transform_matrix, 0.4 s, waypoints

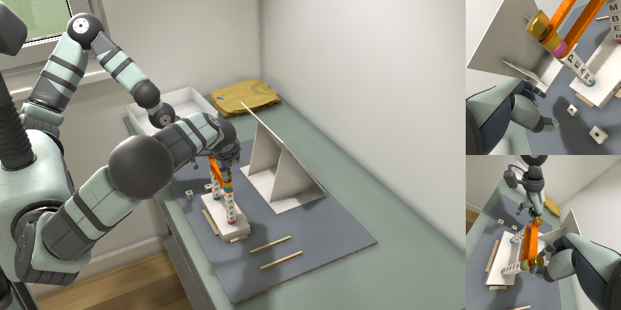R 475 -51 959, 0 1 -100, 53 85 1, 11, tips 13 23 105, 13 56 105, 5 38 55, -8 36 48. L 483 140 861, 0 1 -100, -99 14 0, 31, tips 13 -10 104, 13 -69 105, 6 -36 62, -8 -34 55. Base. Camera 187 -862 1629, 29 76 -58, 91 -40 -7
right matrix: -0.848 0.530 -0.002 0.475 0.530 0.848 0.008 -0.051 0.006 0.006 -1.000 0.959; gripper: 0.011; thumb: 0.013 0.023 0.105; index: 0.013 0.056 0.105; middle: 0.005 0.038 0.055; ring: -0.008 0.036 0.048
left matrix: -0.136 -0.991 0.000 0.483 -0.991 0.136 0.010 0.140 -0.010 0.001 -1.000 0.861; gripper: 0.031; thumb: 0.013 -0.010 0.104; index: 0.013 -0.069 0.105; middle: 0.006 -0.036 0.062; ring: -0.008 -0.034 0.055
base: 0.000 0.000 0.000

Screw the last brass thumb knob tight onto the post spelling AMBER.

right matrix: -0.397 0.918 0.000 0.474 0.918 0.397 0.003 -0.051 0.003 0.001 -1.000 0.958; gripper: 0.000; thumb: 0.013 0.029 0.103; index: 0.014 0.050 0.104; middle: 0.005 0.037 0.054
left matrix: -0.136 -0.991 0.001 0.483 -0.991 0.136 0.010 0.140 -0.010 0.001 -1.000 0.861; thumb: 0.013 -0.009 0.104
